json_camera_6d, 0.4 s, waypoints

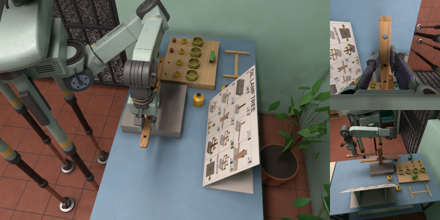R -58 48 896, 4 58 82, -99 -10 12, 23. Base. Camera 1033, -4 -58 -82
{"arm": {"position": [-0.058, 0.048, 0.896], "rotation": [-0.152, 0.810, -0.567, -0.988, -0.103, 0.119], "gripper": 0.023}, "base": [0.000, 0.000, 0.000]}

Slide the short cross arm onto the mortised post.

{"arm": {"position": [-0.086, 0.066, 0.927], "rotation": [-0.152, 0.810, -0.567, -0.988, -0.102, 0.118], "gripper": 0.015}, "base": [0.000, 0.000, 0.000]}
